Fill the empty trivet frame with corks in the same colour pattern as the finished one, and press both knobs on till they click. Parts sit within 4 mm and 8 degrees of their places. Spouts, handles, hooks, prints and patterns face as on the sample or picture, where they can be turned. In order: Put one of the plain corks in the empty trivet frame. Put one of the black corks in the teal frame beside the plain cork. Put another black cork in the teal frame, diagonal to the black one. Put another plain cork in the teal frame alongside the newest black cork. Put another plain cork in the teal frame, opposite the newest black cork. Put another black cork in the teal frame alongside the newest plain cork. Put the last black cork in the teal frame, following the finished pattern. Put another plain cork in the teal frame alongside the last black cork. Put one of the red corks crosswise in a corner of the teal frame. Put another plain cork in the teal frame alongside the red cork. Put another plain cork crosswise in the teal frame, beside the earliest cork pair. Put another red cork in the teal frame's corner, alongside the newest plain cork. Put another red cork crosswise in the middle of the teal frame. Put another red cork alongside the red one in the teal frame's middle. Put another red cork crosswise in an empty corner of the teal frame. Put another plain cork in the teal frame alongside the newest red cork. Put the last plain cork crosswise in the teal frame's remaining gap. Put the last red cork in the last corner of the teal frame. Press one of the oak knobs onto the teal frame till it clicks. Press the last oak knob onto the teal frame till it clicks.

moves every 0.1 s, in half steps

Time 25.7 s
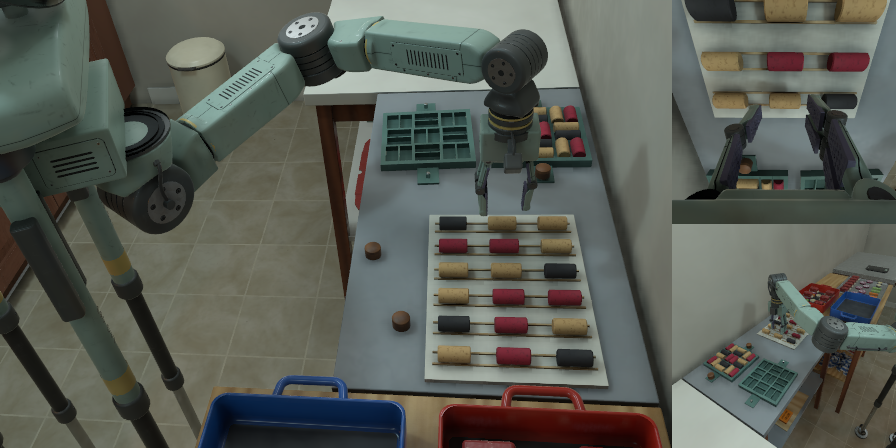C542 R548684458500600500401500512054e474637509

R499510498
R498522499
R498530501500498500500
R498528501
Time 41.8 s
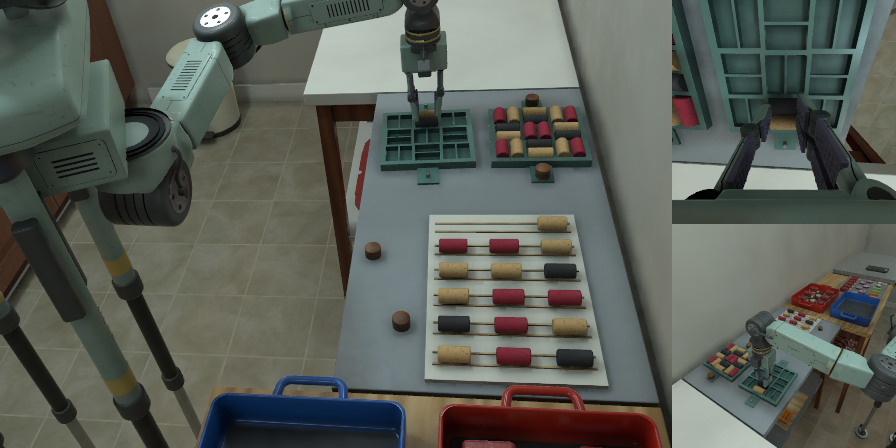C542 R524688536502600500400502508030e434639535

R531466420
R538484401500502500500
R541496390
R541500392
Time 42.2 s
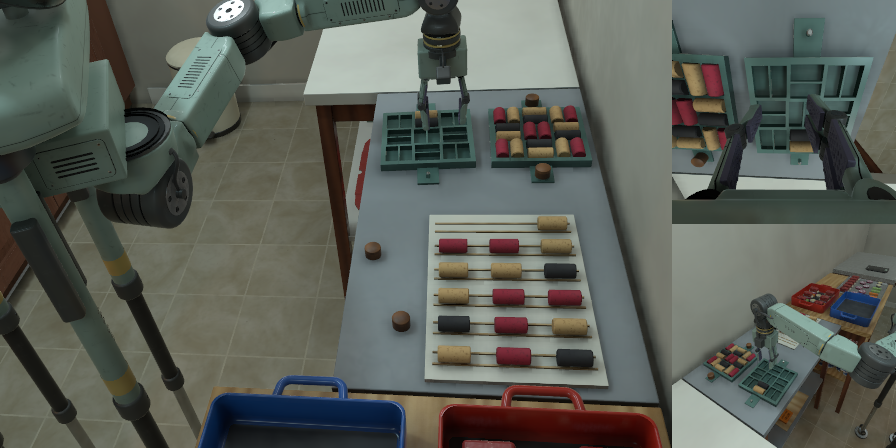C542 R530682518502600500400502509054e442636531

R542500388
R541500390501502502500
R541500390
R540500388
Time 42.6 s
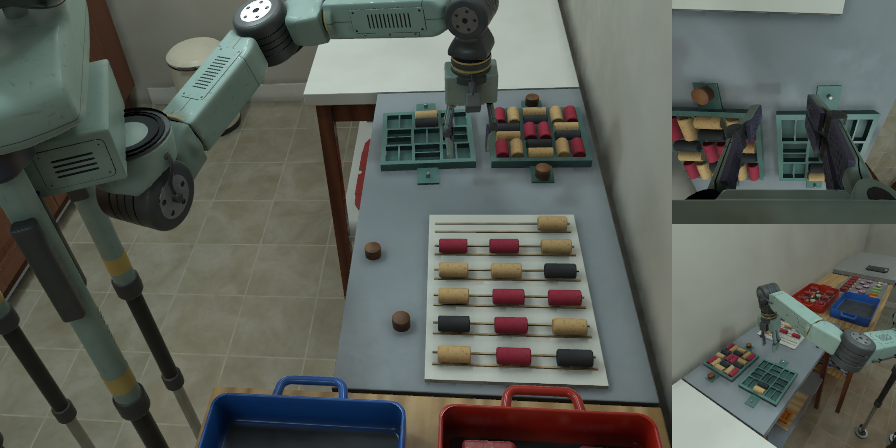C542 R540681492501600501400501510054e456634523

R541500390
R541500392
R541500392498502501500
R541500390
